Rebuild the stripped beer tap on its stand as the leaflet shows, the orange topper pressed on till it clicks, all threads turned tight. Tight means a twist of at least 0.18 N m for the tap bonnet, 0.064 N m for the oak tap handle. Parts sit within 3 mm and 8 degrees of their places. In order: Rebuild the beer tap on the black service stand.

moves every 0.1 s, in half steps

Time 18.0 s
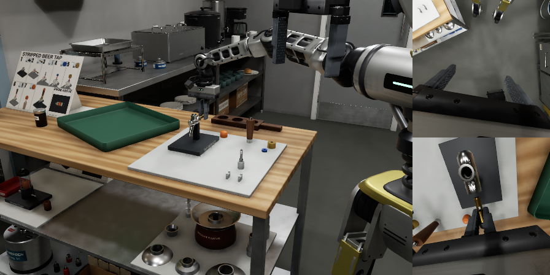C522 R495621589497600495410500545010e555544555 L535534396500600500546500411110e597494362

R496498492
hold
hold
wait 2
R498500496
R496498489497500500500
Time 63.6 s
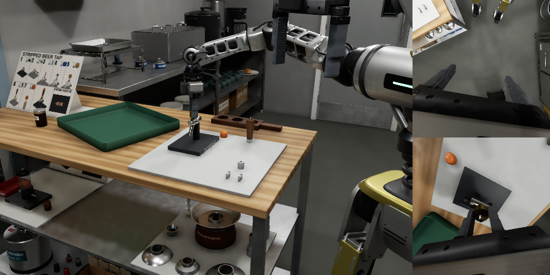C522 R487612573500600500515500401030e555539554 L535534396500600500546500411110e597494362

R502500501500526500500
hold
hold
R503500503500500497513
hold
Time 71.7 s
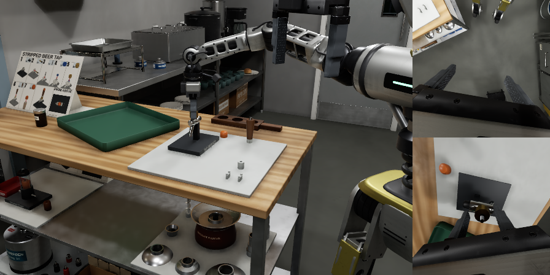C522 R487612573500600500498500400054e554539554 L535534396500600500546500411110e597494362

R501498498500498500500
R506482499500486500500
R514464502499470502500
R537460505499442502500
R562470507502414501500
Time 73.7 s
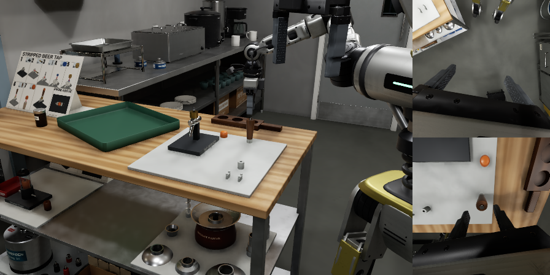C522 R540610579500600500524500597054e602526557 L535534396500600500546500411110e597494362

hold
hold
hold
R498500499500500500500
hold
R500500500
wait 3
R500520503
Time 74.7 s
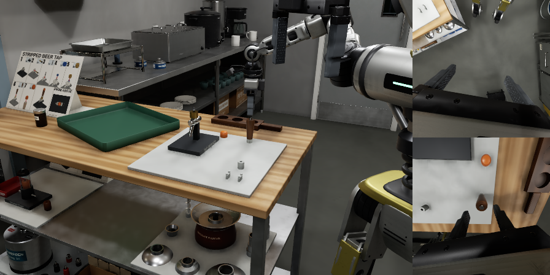C522 R540611579501600500521500598054e602527557 L535534396500600500546500411110e597494362

R500544503502500501500
R499558502
R499560502
R500548500
R500534500e492518506
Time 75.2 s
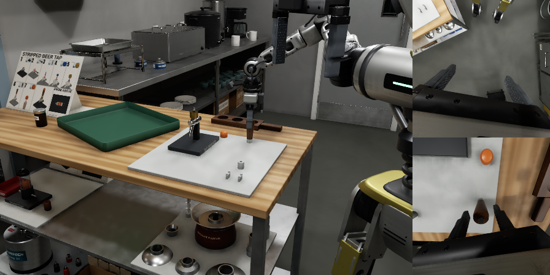C522 R540624580500600500521500598054e597531559 L535534396500600500546500411110e597494362

R502516501
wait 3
R500500500
hold
hold
R500500500500500500460
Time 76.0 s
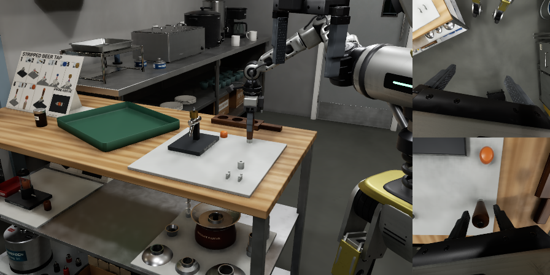C522 R540627580500600500521500598054e597533560 L535534396500600500546500411110e597494362

R500500500500500500460
R500500500500500500460
hold
R496490499500494500500
R491472498500482500500
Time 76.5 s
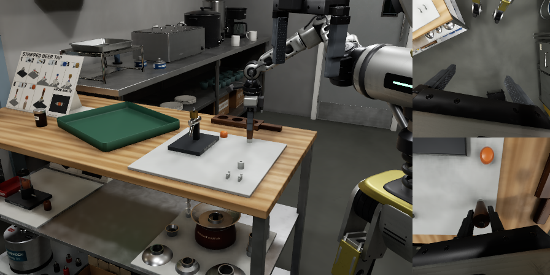C522 R540626580500600501519499598030e597532560 L535534396500600500546500411110e597494362

R477456496500462500500
R455444494500436500500
R440442494500418500500e478508505
R435446493498408499500e471516507
R438452493500404500500e466512506
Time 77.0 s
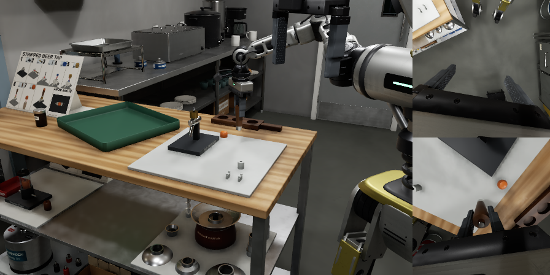C522 R528612578500600500458500591030e593533560 L535534396500600500546500411110e597494362

R444458492500404500500e465510505
R448460493500404500500e465514505
R450462492500402500500e463514503
R451462493500402500500e459514502
R451462493500404500500
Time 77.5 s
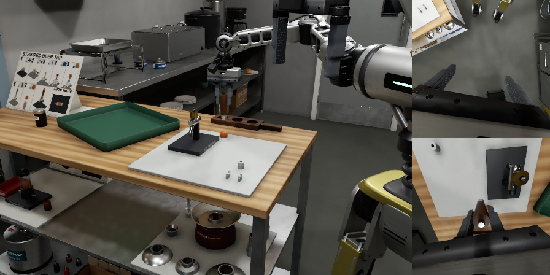C522 R513601576500600500402500521030e583536561 L535534396500600500546500411110e597494362

R448460493500404500500
R445460494500402500500
R441456493500402500500
R434450492500404500500
R434454492500414500500
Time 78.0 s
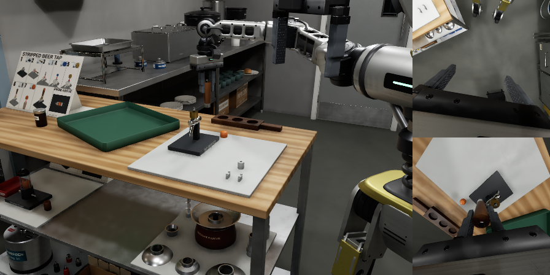C522 R497588574501600499424500435030e567540559 L535534396500600500546500411110e597494362

R437468492502428501500
R453488494502450501500
R478510498501474498500
R494518501500490500500
hold
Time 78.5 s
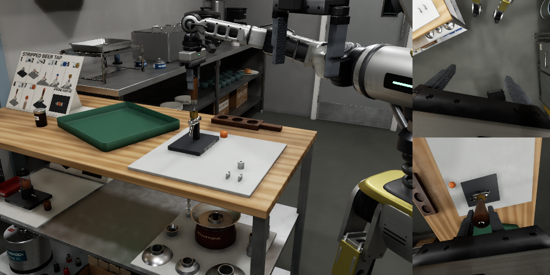C522 R487587572501600500455500411030e555544555 L535534396500600500546500411110e597494362

hold
hold
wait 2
R499506502
R499514502499500502500
R499518502
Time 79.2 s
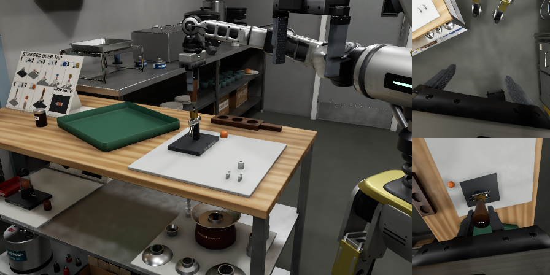C522 R487588572500600499455499411030e556544555 L535534396500600500546500411110e597494362

R502516501
R500516500
R500516500
hold
hold
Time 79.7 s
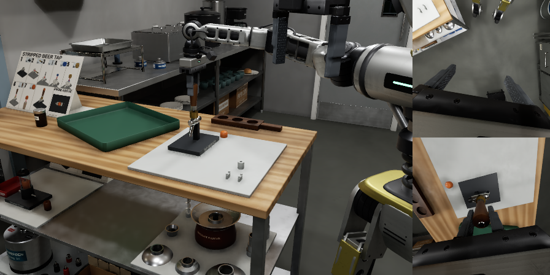C522 R487592573500600499455499411030e557544556 L535534396500600500546500411110e597494362

R500504500
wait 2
R500504500500528500500
R500504500500562500500
R500504500500588500500e503506503
R499504502498606499500
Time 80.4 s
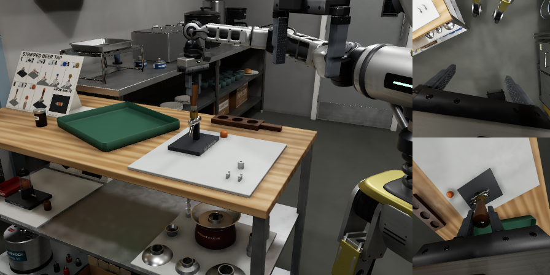C522 R487592573499600499424499435030e557544556 L535534396500600500546500411110e597494362

R499504502498614499500
R500504500498616499500
R502504501500616500500
R502504501500616500500
R502504501498616499500
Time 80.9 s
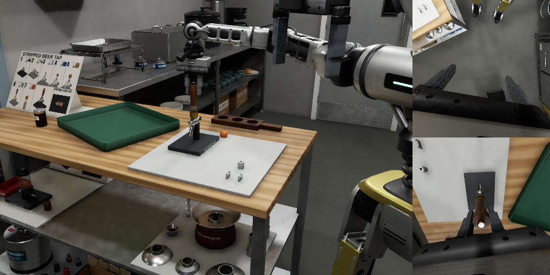C522 R487592573498600500407498537030e558544556 L535534396500600500546500411110e597494362

R502504501498614499500
R502504501500614497500
R500504500500616497500
R501504498498616499500e499510502
R501502498500616500500
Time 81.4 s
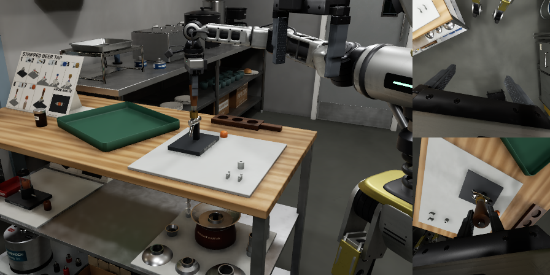C522 R488592573499600501489499599030e558544556 L535534396500600500546500411110e597494362

R501502498500616500500
R501502498498616499500
R500502500498614499500
R498502499498614499500
R498502499500616500500
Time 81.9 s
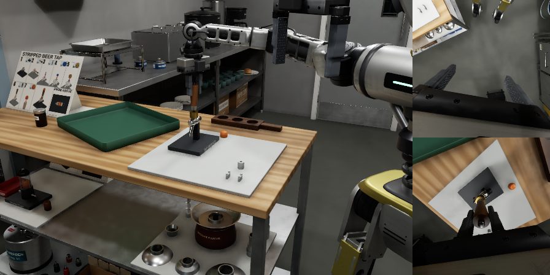C522 R488592573501600500583499555030e557544556 L535534396500600500546500411110e597493362

R498502499500616500500
R498502499500614500500
R498502499500614500500
R498502499500614500500
R498502499500614500500
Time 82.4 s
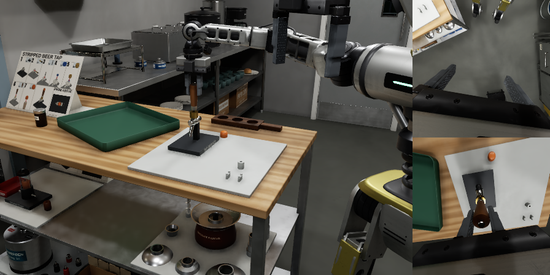C522 R488592572501600500592499461030e557544556 L535534396500600500546500411110e597493362

R497502500498616499500e498508499
R497502500498612499500
R497502500500596500500
R500502500500574500500
R500502500500542500500
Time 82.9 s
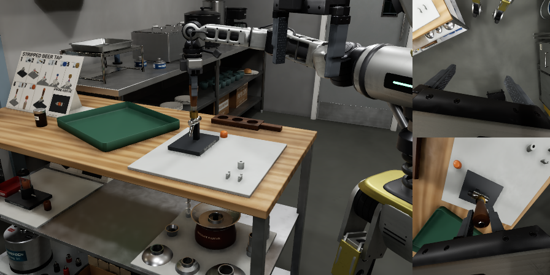C522 R487592572500600499513499401030e557544556 L535534396500600500546500411110e597494362

R500502500500514500500
hold
hold
R500502500500500500514
hold
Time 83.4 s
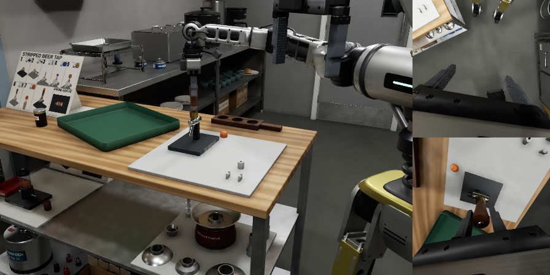C522 R487592572500600499506499400044e557544556 L535534396500600500546500411110e597494362

hold
hold
R502500501500484500500
R500500503502456501500
R500500503502426501500
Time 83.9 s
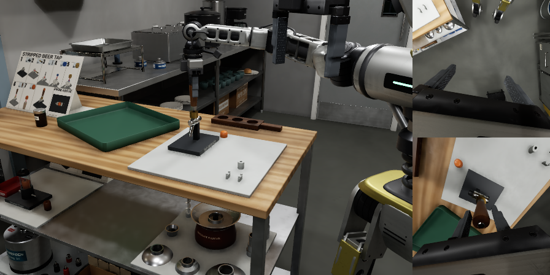C522 R487593573500600499522500402044e557544556 L535534396500600500546500411110e597494362

R502500501502402501500
R500500500500390500500
R500500500500384500500
R498500499500384500500
R500500500502386501500e499504502
